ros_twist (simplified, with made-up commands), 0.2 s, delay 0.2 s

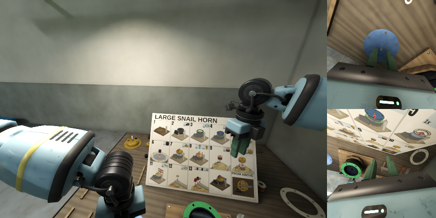R 542 -255 192, 0 0 -100, 35 -94 0, 28. L 415 106 33, 0 0 -100, 31 -95 0, 22. Base. Camera 220 0 464, 94 0 -34, 0 -100 0

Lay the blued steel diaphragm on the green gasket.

right_twist: {linear: {x: 0.000, y: 0.000, z: 0.000}, angular: {x: 0.00, y: 0.00, z: 0.00}}
right_gripper: {position: 0.028}
left_twist: {linear: {x: -0.001, y: 0.000, z: -0.024}, angular: {x: 0.00, y: 0.01, z: -0.02}}
left_gripper: {position: 0.022}
cmd_vel: {linear: {x: 0.000, y: 0.000}, angular: {z: 0.00}}
